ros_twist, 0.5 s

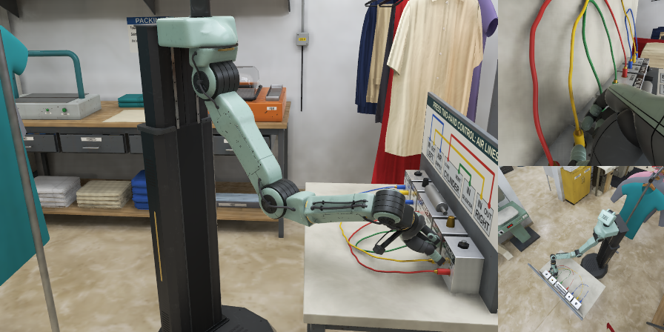R 744 164 46, 71 32 -62, -58 77 -26, 15, tips 22 33 129, 23 80 130, 8 53 86, -13 48 78. Base. Camera 1097 -962 707, -64 69 -34, 74 67 -2

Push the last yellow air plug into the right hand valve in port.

twist: {linear: {x: -0.087, y: -0.059, z: 0.085}, angular: {x: 0.05, y: 0.13, z: -0.20}}
gripper: {position: 0.027}
thumb: {thumb_x: 0.000, thumb_y: -0.013, thumb_z: 0.000}
index: {index_x: -0.002, index_y: 0.013, index_z: 0.000}
middle: {middle_x: 0.000, middle_y: -0.001, middle_z: 0.002}
ring: {ring_x: 0.000, ring_y: 0.000, ring_z: 0.000}
cmd_vel: {linear: {x: 0.000, y: 0.000}, angular: {z: 0.000}}
